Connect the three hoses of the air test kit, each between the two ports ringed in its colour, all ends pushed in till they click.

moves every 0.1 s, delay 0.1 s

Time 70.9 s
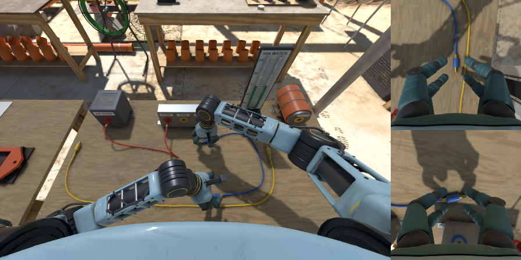C558 R509653333499600502401500483029t519477631i519523631m481523631r481477631e573591290 L513639276548588504512498401029t519523631i519477631m481477631r481523631e419615248 E500557

R506487491511471502500
R507490490514465501500e529490495
R507492489515463500500
R507492489516463499500
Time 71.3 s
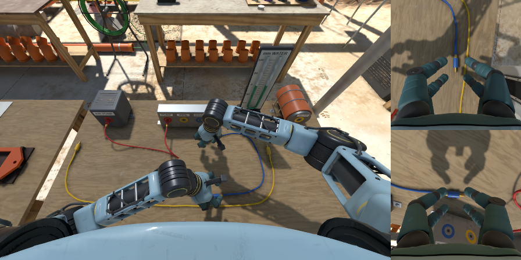C558 R511648330494599515414503449029t519477631i519523631m481523631r481477631e581588289 L513639276548588504512498401029t519523631i519477631m481477631r481523631e419615248 E500557

R507492489516463498500
R507492489517463496500
R507492489518464494500
R507492489519465492500
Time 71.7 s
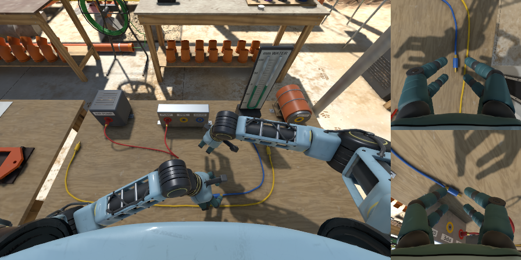C558 R513645327487594531445519418029t519477631i519523631m481523631r481477631e591584286 L513639276548588504512498401029t519523631i519477631m481477631r481523631e419615248 E500557

R507492489519466491500
R507492490519467491500
R507493491518470490500
R505494493515477491500
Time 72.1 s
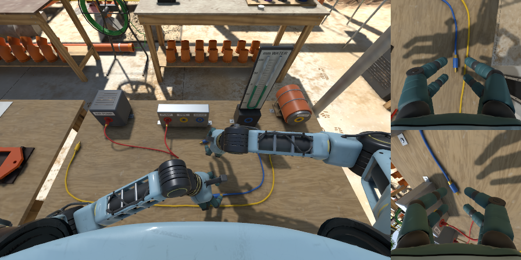C558 R516642324480587545485543411029t519477631i519523631m481523631r481477631e599581282 L513639276548588504512498401029t519523631i519477631m481477631r481523631e419615248 E500557

R503496494511484493500
R501497496506491497500
R500499498
hold
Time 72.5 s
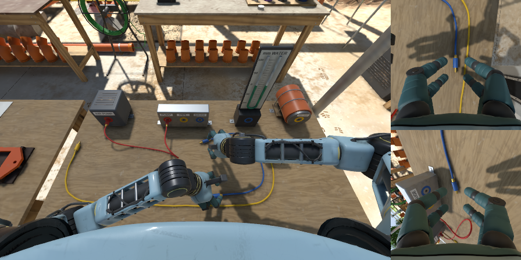C558 R517641322477582552506554416029t519477631i519523631m481523631r481477631e602578280 L513639276548588504512498401029t519523631i519477631m481477631r481523631e419615248 E500557

hold
hold
R500501502497499497500 L502503499500500503500
R499504507493498494500 L506506500500500508500
R498509514487495490500 L512512500499500514500
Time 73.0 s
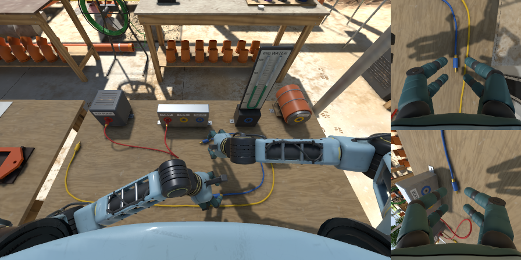C558 R517641323477583551506554416029t519477631i519523631m481523631r481477631e602578280 L513640276547588504512498401029t519523631i519477631m481477631r481523631e419615248 E500557

R498513520481493487500 L516516501499500520500
R497515525477491485500 L520520501498500524500
R497516526475491485500 L521521501498500525500
R496516524475491486500 L519521500499500523500
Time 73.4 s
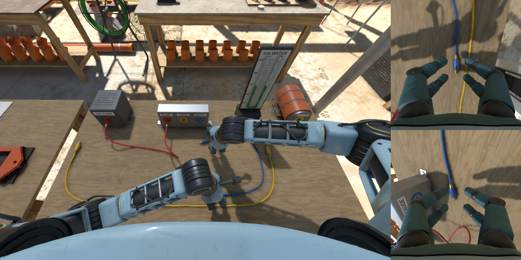C558 R517646329487594532520534408029t519477631i519523631m481523631r481477631e594576289 L518645276527596502512499401029t519523631i519477631m481477631r481523631e433617254 E500557

R496517521478492488500 L515520499499500518500
R496517515484494492500 L508519499500500512500
R497519508490496495500 L504519499
R499518503 L501517499
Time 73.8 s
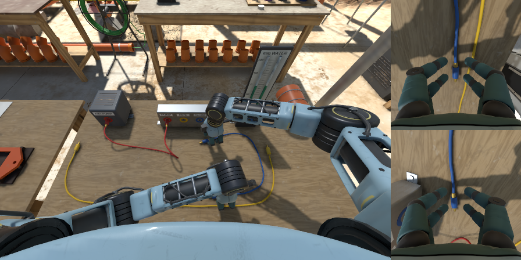C558 R516652336500600504532504405029t519477631i519523631m481523631r481477631e579575296 L523653276503600500512500401029t519523631i519477631m481477631r481523631e449615258 E500557

R500516500 L500514498500500500500
R500511499 L499509499
R500507499t500506500i500494500m500495500r500506500 L499505499t500494500i500506500m500506500r500494500
R500503500t500505499i500495499m500495499r500505499 Lt500495499i500505499m500505499r500495499
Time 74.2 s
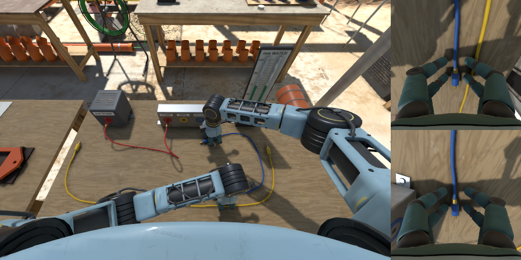C558 R516658337502600500534499406029t519477631i519523631m481523631r481477631e575578297 L523659276501600500512500401029t519523631i519477631m481477631r481523631e449615258 E500557

Rt500515495i500478492m500478492r500522492 Lt500485495i500522492m500522492r500477492
Rt500526487i500462478m500462478r500539478 L499502500t500474487i500538477m500538478r500460477
Rt500532480i500456465m500456465r500545465 Lt500468480i500544464m500544465r500455464
Rt500526483i500464470m500458466r500543466 Lt500474483i500536470m500542466r500457465
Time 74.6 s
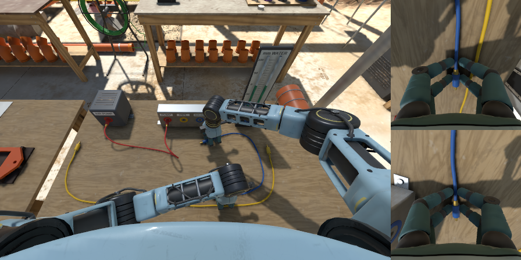C558 R516659337502600500534500406006t519488628i519510628m481513629r481486629e574578297 L523659277501600500512500401006t519512628i519490628m481487629r481514629e449615258 E500557

Li500536470
L500500499
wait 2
R500496499 L500497499
R500492499 L499493499
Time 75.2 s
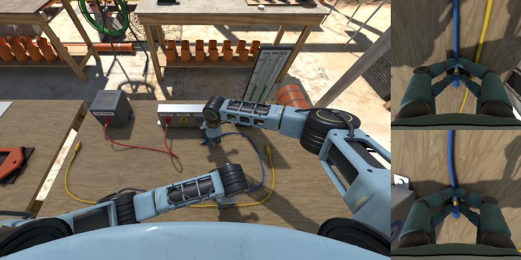C558 R516659337502600500534500406000t519490627i519506626m481512628r481488629e575578297 L523659277501600500512500401000t519509627i519493626m481489628r481513629e449615258 E500557

R501483497501502500500 L499485500500501499500e498498506
R502475495502504501500 L497478501501503497500
R505465491503508503500 L495468503502506495500
R510457487505513505500 L493460506503510492500
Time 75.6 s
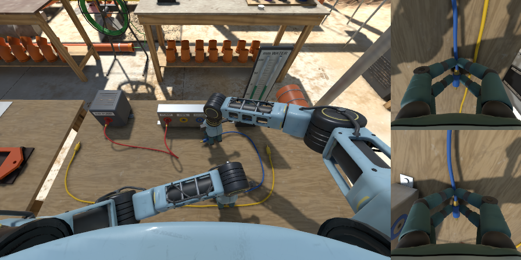C558 R516654337501600502532501405000t519490627i519506626m481512628r481488629e577576297 L523655277503600501511500401000t519509627i519494626m481489628r481513629e449615259 E500557

R515451482506518507500e542480488 L491453509504515488500
R518448479507522510500 L488450512506519486500
R520446477507525511500 L486448514508521484500r500456465
R521447476506526512500 L486449515510522484500
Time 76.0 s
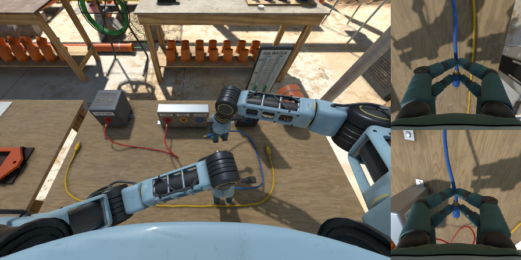C558 R521638332494599510512510401000t519490627i519506626m481512628r481488629e591570293 L520639280516599504495505400000t519509627i519494626m481489628r481513629e442614262 E500557

R522456477503527513500 L485455518511523485500
R524467479500529514500 L485464522511525487500
R527483483495531514500 L485478528512527490500
R529497486491533514500 L485492533512529492500
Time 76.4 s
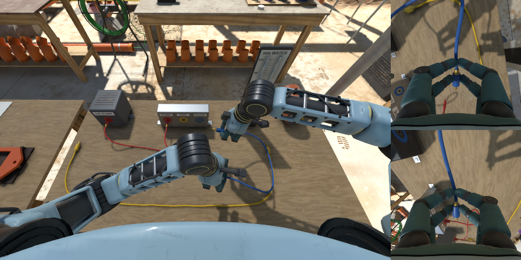C558 R528622324483597519478515404000t519490627i519506626m481512628r481488629e607565282 L516623286536593508470520407000t519509627i519494626m481489628r481513629e432611268 E500557

R532510489487535514500 L485507538513531494500
R533518491484536514500 L484517541513532495500
R533523495482536513500 L484523543514533495500
R533526499481536512500 L484526544515533495500
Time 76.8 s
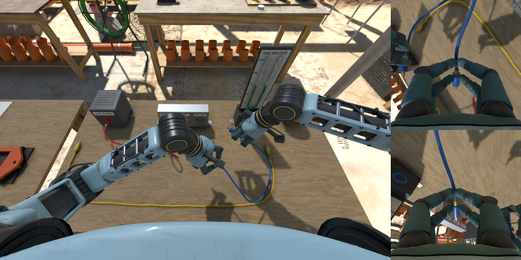C558 R539623320474595515439496421000t519490627i519506626m481512628r481488629e616564269 L511623299546588506441536428000t519509627i519495626m481489628r481513629e420607272 E500557

R533528503481536511500 L484529544516532495500
R533530506481535510500 L484532543516531495500
R530529511481533509500 L486531541515527495500
R526528515483529508500e497505505 L488529539514524496500
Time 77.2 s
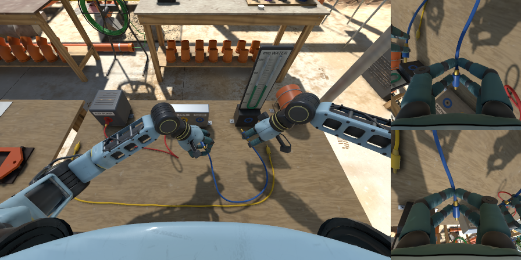C558 R551633321465593506414470458000t518490627i519506626m481512628r481488629e620564261 L506633315553585502422550463000t519509627i519495626m481489628r481513629e413602274 E500557

R519524520486523506500 L492524537511518496500
R514521524489518504500 L495520534508513497500
R507516525492512502500 L498516529506509498500
R502512524495508501500 L499512524504506499500
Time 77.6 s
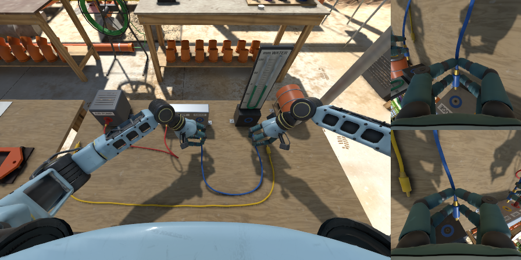C558 R558641326458591501410459490000t518490627i519506626m481512628r481488629e618566264 L503642327558582500419557489000t519509627i519495626m481489628r481513629e415600277 E500557

R500508519497505501500 L499508517503503500500
R499505513 L499505511
R499502506 L499503505501501500500
hold
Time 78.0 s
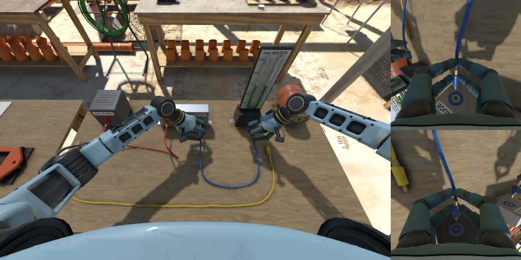C558 R560646335456590499410456503000t518490627i519506626m481512628r481488629e614570270 L503646336558581499419558497000t519509627i519495626m481489628r481513629e419599280 E500557

hold
hold
R499499502501501500500 L498498502r500456464
R500498505 L498497505
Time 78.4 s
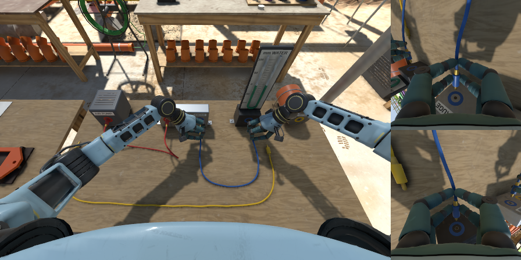C558 R560647336456590499410456503000t518490627i519506626m481512628r481488629e613570270 L503647337559581499419559498000t519509627i519495626m481489628r481513629e419599280 E500557

R500497508501502500500 L497496508
R500497510 L498496509
R499498510501501500500 L498497510
R499498510 L499498509
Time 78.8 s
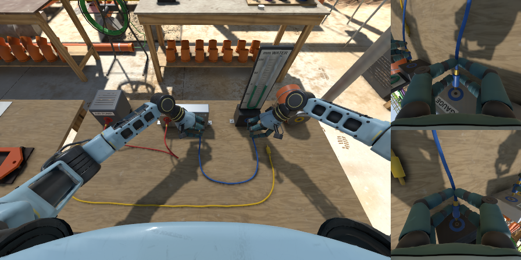C558 R560646339456590501410456504000t518490627i519505626m481512628r481488629e612571271 L502646340559581499419559498000t519509627i519495626m481489628r481513629e420598282 E500557

R499499509 L499499509
R500499509 L499499509
R499499507 L499500507
R499499505 L499500505
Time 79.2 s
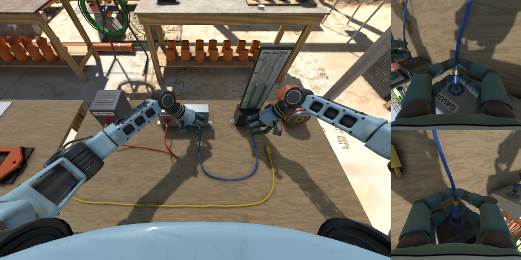C558 R560646342456590501410456504000t518490627i519505626m481512628r481488629e611571274 L502645343559581499419559498000t519509627i519495626m481489628r481513629e422597283 E500557

L499499503
hold
hold
hold
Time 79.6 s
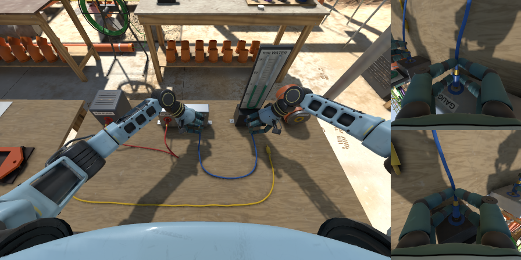C558 R560646344456590501410456504000t518490627i519505626m481512628r481488629e610572276 L502646345558581499419558498000t519509627i519495626m481489628r481513629e423597285 E500557

R499500505 L500499505
R499500509 L500500508
R499500512 L500500511
R500499515 L499500514501499500500
R500499515 L499499514
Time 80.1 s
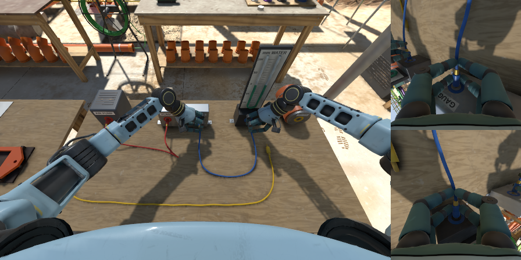C557 R560646346456590501410456504000t518490627i519505626m481512628r481488629e608573278 L502646347558581499419558498000t519509627i519495626m481489628r481513629e425596287 E500557

R500499516 L499499516
R499500516m500458466
R499501516 L499501516
Rr500542465
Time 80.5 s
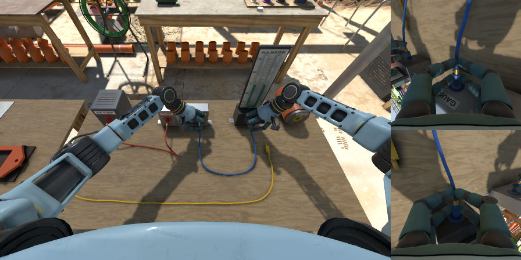C557 R560646349456590500410456504000t518490627i519505626m481512628r481488629e606573282 L503646350558581499419558498000t519509627i519495626m481490628r481514630e427596290 E500557

hold
hold
L499500512
L499499512
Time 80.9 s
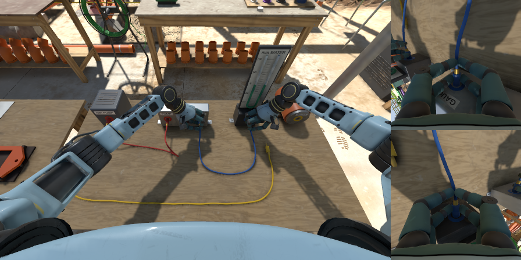C557 R560646350456590500410456504000t518490627i519505626m481512629r481488629e606574282 L503646351558581499419558498000t519509627i519495626m481490628r481514630e427595290 E500557

L499498515
L498498516
L497499516r500455463
L497500515
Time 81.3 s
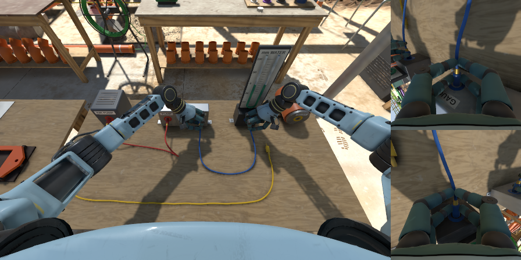C557 R560646350456590501410456504000t518490627i519505626m481512629r481488629e606574283 L503646351558581498419558498000t519510627i519495626m481490628r481514630e428595291 E500557

L498501515
L499501515
L500500515
hold
L499500515
L498500515
hold
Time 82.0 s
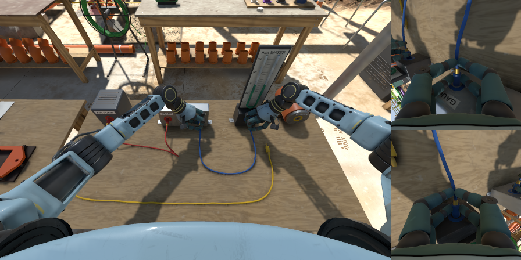C557 R560646350456590501410456504000t518490627i519505626m481512629r481488629e606574283 L503646351558581499419558498000t519510627i519495626m481490628r481514630e428595291 E500557

hold
R500500508 L498500510
R500500503 L498500505
R499500499 L498500500
R499500496 L498499496
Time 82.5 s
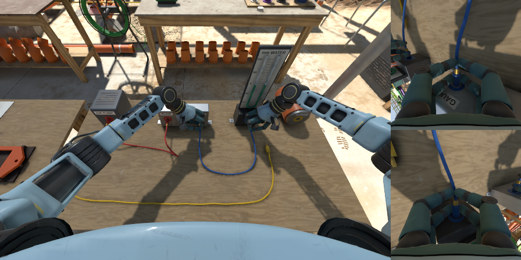C557 R560646349456590501410456504000t518490627i519505626m481512629r481488629e606573281 L503646350558581499419558498000t519509627i519495626m481490628r481514630e427596289 E500557

R499500496 L498499495
R499499496
hold
hold
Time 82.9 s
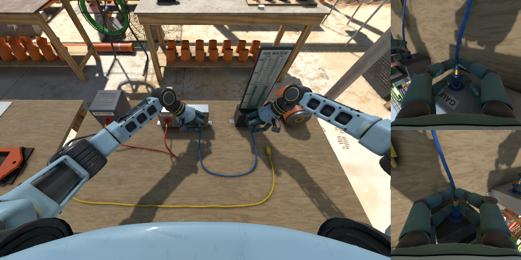C558 R560646345456590502410456504000t518490627i519505626m481512629r481488629e609572276 L502646346558581500419558498000t519509627i519495626m481490628r481514630e424597285 E500557

hold
R499500498t500524485i500469475m500461470r500539470 L498499498t499477486i500531476m500537471r500458468
R499500500t500511495i500485491m500477487r500523487 L498499500t500490495i500515491m500521488r500474486
Rt500494502i500508503m500501500r500499500 Lt500506502i500492503m500498500r500499499
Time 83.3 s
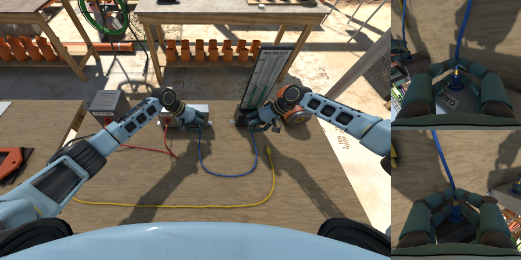C558 R560646345456590502410456504000t518490628i519506626m481512629r481488629e609572275 L502646346558581500419558498000t519510628i519495626m481489629r481514630e424597284 E500557

Rt500487503i500517504m500510502r500490502 Lt500513503i500483505m500488502r500509501
R500499499t500485504i500519505m500511503r500489503 L497497499t499515503i500480505m500487502r500510501
R500498499t500491502m500511502r500489502 L496494498t500510502m500488502r500510501
R501495498i500506502m500505501r500495501 L492488495500500501500t500503501i500494501m500495501r500504501
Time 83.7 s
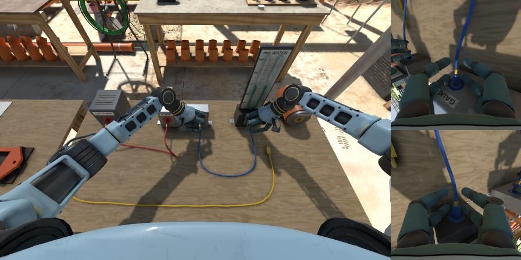C558 R560646346456590501410456504026t518478631i519520630m481521631r481479631e608573276 L502645347558581500419558498026t519522630i519480631m481479630r481521631e424596285 E500557

R502492498t500501500i500501500m500501500r500499500 L489482491501500502500i500499500m500500501
R503490497m500499500r500501500 L488475485503499507500t500499500i500501500r500499500
R503490496 L487470479505499512500
R504489496i500499500m500499500 L484468474507498516500m500501500e477486501
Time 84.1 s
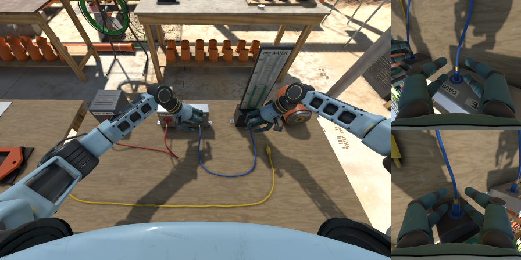C558 R561644345456590501410456504030t518477631i519523631m481523631r481476631e609572275 L499639344554584502416554499030t519523631i519477631m481477631r481524631e420596284 E500557

R504489496 L478470472508498519500r500499500
R504489496500500499500 L467476474508498519500
R503489495 L456483478507498517500
R502488493501500498500 L446489484506499514500
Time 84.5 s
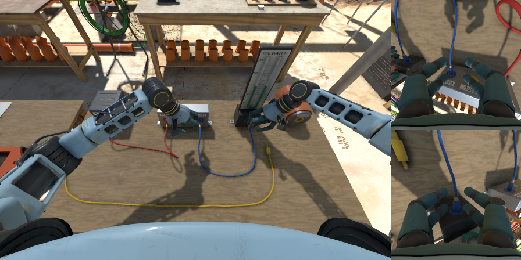C558 R563641344456590501410456504029t518478631i519522631m481523631r481477631e611570274 L489629335535593512406535501029t519523631i519477631m481477631r481523631e411591284 E500557

R502487491501500497500 L440493487505499513500
R501486488502500496500 L437495488504499512500
R500485486502501495500 L437496488504499512500
R499484484502501494500 L437496489504499512500
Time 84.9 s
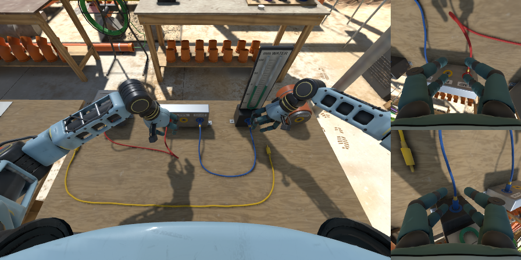C558 R564636341460592503409460503029t518478631i519522631m481523631r481477631e614568271 L469627331520596519402520501029t519523631i519477631m481477631r481523631e398586277 E500557

R499484484502501494500 L437496489504499512500
R499486483502500493500 L436496489504499512500
R500489483502500493500 L436497489505499511500
R501493482503500492500 L437498490505499511500
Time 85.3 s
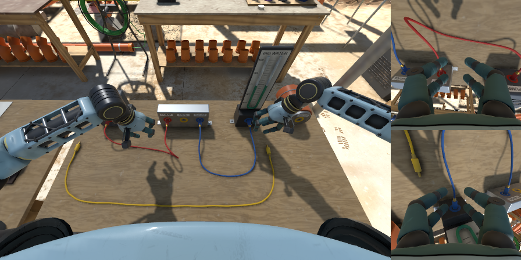C558 R564631336467594506406467503029t518478631i519522631m481523631r481477631e617564267 L447626327506597525400506500029t519523631i519477631m481477631r481523631e385579267 E500557

R504496482504501491500 L438501490505499512500
R505501481504501489500 L438504492504499512500
R506505481504501488500 L438508493504499512500
R507507481504500488500 L438512494505499511500
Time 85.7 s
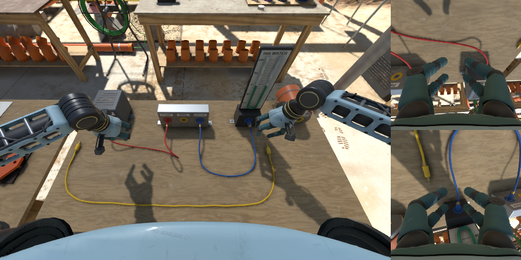C558 R565630330479597511402478503029t518478631i519522631m481523631r481477631e620562263 L424626325493595530400493499029t519523631i519477631m481477631r481523631e375568255 E500557

R507508481504500488500 L439514494505499511500
R508508481504500488500 L439515494505499511500
R507509480504501488500 L440515494505499511500
R507509480504501488500 L439515494505499512500
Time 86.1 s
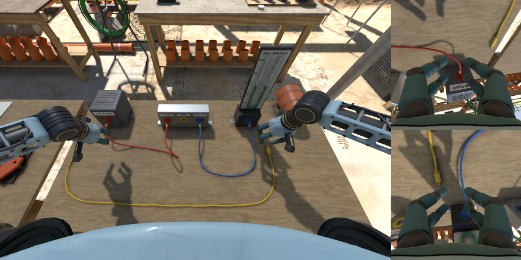C558 R568633324493598516400493502029t518478631i519522631m481523631r481477631e621561259 L402631323480591536402480497029t519523631i519477631m481477631r481523631e371557245 E500557

R507508481504501488500 L441515494505499511500
R507507482504500489500 L445514495505499510500
R506507484503500490500 L452512495504499509500
R504505488503500493500 L464509496503499507500
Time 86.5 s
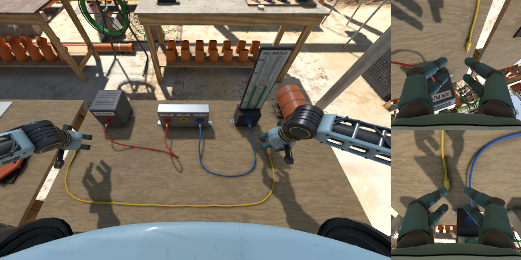C558 R571636318508597521400507503029t518478631i519522631m481523631r481477631e622562257 L381637322469586541405468495029t519523631i519477631m481477631r481523631e371550240 E500557

R503503492502500495500 L476506497502499505500
R502501495 L488503498
hold
R501500499
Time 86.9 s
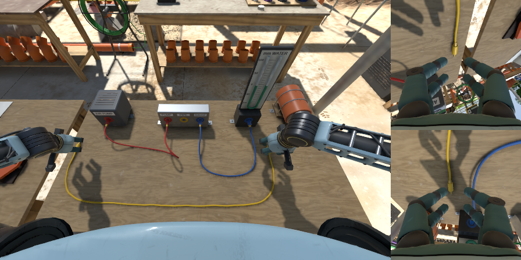C558 R572637315513596523401513503029t518478631i519522631m481523631r481477631e622562256 L373639321464583543407463493029t519523631i519477631m481477631r481523631e371549239 E500557

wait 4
R501500499
L501499499
hold
hold
L501499500
hold
hold
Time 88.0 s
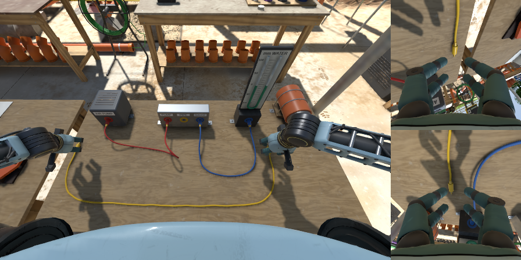C558 R573638315513596523401513503029t518478631i519522631m481523631r481477631e622562256 L373639321464583542407463493029t519523631i519477631m481477631r481523631e371549239 E500557

R502503500498500501500 L498502499497500498500
R505507501496501502500 L496505499493500495500
R508514502493501504500e498500505 L491511500487500490500
R511520503490501505500e498500507 L488515501483499486500
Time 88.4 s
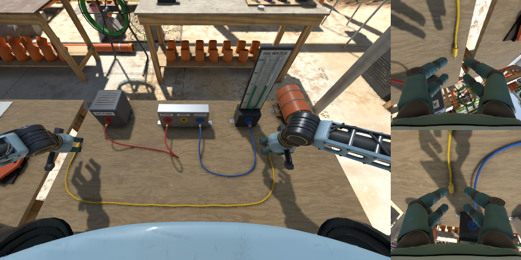C558 R573639316512597520401511504029t518478631i519522631m481523631r481477631e622562257 L372640321467586538406466495029t519523631i519477631m481477631r481523631e371550240 E500557

R513524504488500507500 L485519502479499483500
R514525504487500507500 L485520503477499481500
R513525504488500507500 L487521502478500481500
R510524502490500505500 L490521501481500483500
